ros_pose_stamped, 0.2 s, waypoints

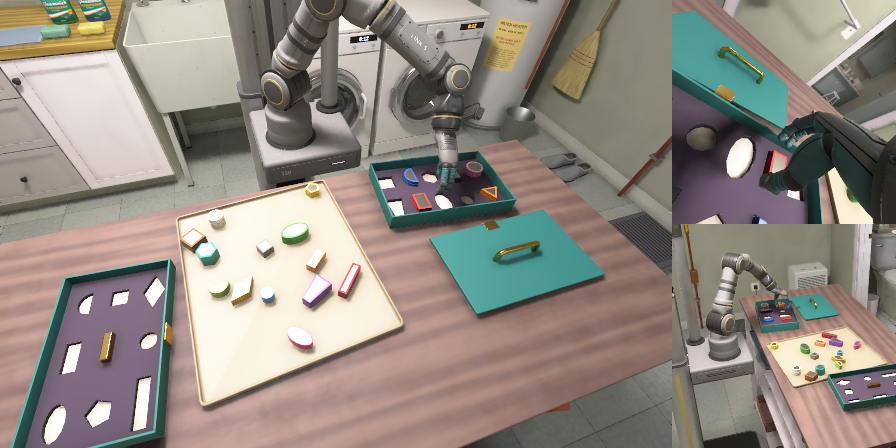R 421 289 944, 1 0 -100, 92 -40 1, 50, tips 12 8 105, 20 70 105, 5 71 105. Base. Camera 905 -142 1478, -61 21 -76, 31 95 2
pose: {position: {x: 0.4209, y: 0.2892, z: 0.9441}, orientation: {x: 0.837, y: 0.548, z: 0.002, w: 0.002}}
gripper: {position: 0.0499}
thumb: {thumb_x: 0.0123, thumb_y: 0.0077, thumb_z: 0.1047}
index: {index_x: 0.0203, index_y: 0.0698, index_z: 0.1054}
middle: {middle_x: 0.0050, middle_y: 0.0706, middle_z: 0.1053}
base: {forward: 0.0000, left: 0.0000, turn_left: 0.000}

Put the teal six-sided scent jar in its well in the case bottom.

pose: {position: {x: 0.4437, y: 0.2208, z: 0.9476}, orientation: {x: 0.827, y: 0.562, z: 0.002, w: 0.003}}
gripper: {position: 0.0503}
thumb: {thumb_x: 0.0124, thumb_y: 0.0075, thumb_z: 0.1047}
index: {index_x: 0.0203, index_y: 0.0696, index_z: 0.1054}
middle: {middle_x: 0.0050, middle_y: 0.0710, middle_z: 0.1053}
base: {forward: -0.0001, left: 0.0000, turn_left: 0.000}
